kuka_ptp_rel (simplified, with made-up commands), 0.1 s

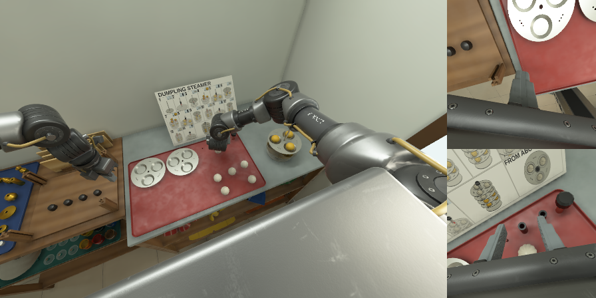R joints 74 18 -115 82 -51 -57 -10, 643 -208 85, 68 -25 -69, -34 -94 0, 52. L joints 96 33 -117 99 -66 1 -55, 521 268 187, 0 0 -100, -50 -87 0, 0. Torso joints 861. Base. Head -22 54. Camera 119 -26 746, 54 -22 -81, -37 -93 0

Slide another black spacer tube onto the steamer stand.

R: PTP_REL {A1 -0.11, A2 -0.22, A3 -0.06, A4 -0.39, A5 0.18, A6 0.06, A7 -0.25}
L: PTP_REL {A1 -0.02, A2 0.01, A3 -0.01, A4 -0.07, A5 0.02, A6 0.03, A7 -0.07}
L: GRIP(0.5)
